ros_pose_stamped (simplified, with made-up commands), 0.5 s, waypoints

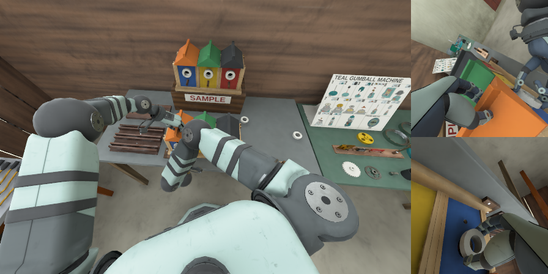R 475 -13 876, 93 -38 1, 25 59 -77, 45, tips 8 13 105, 19 69 106, 3 72 107, -9 32 70. L 520 -31 978, 16 -9 -98, 43 90 -1, 17, tips 12 -25 104, 19 -55 105, 5 -54 105, -9 -35 50. Base. Camera 114 -24 1519, 50 -19 -85, -35 -94 0
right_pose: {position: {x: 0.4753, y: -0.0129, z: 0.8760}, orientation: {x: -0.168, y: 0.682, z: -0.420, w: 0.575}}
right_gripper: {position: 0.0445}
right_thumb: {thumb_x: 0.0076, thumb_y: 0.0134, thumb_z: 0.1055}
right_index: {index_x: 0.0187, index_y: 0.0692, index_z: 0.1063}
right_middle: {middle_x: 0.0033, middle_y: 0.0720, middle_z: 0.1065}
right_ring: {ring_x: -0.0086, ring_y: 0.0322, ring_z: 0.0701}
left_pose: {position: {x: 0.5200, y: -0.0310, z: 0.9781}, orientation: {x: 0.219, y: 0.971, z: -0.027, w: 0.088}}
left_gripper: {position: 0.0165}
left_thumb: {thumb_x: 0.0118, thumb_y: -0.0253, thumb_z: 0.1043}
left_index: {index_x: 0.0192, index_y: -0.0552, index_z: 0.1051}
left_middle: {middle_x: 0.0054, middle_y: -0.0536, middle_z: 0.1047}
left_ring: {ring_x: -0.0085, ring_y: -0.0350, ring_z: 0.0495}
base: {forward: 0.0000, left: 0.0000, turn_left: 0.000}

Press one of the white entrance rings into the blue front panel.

right_pose: {position: {x: 0.4760, y: -0.0149, z: 0.8777}, orientation: {x: -0.208, y: 0.719, z: -0.366, w: 0.553}}
right_gripper: {position: 0.0300}
right_thumb: {thumb_x: 0.0107, thumb_y: 0.0346, thumb_z: 0.1022}
right_index: {index_x: 0.0179, index_y: 0.0572, index_z: 0.1052}
right_middle: {middle_x: 0.0034, middle_y: 0.0640, middle_z: 0.1057}
right_ring: {ring_x: -0.0086, ring_y: 0.0322, ring_z: 0.0697}
left_pose: {position: {x: 0.5200, y: -0.0286, z: 0.9675}, orientation: {x: 0.219, y: 0.972, z: -0.021, w: 0.084}}
left_gripper: {position: 0.0019}
left_thumb: {thumb_x: 0.0136, thumb_y: -0.0313, thumb_z: 0.1022}
left_index: {index_x: 0.0195, index_y: -0.0517, index_z: 0.1042}
left_middle: {middle_x: 0.0054, middle_y: -0.0510, middle_z: 0.1039}
left_ring: {ring_x: -0.0086, ring_y: -0.0351, ring_z: 0.0494}
base: {forward: -0.0001, left: -0.0002, turn_left: 0.000}
